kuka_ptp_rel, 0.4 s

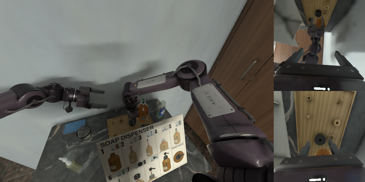R joints 104 20 -127 85 -59 15 -127, 529 -124 67, -1 0 -100, 98 21 -1, 63. L joints 105 49 -109 97 -21 39 77, 549 25 302, 4 -88 -47, 100 5 0, 110. Torso joints 679. Base. Camera 138 -27 652, 74 -26 -62, -33 -95 0

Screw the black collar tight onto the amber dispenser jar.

R: PTP_REL {A1 -0.08, A2 -0.39, A3 -0.53, A4 -0.70, A5 0.44, A6 0.45, A7 -1.96}
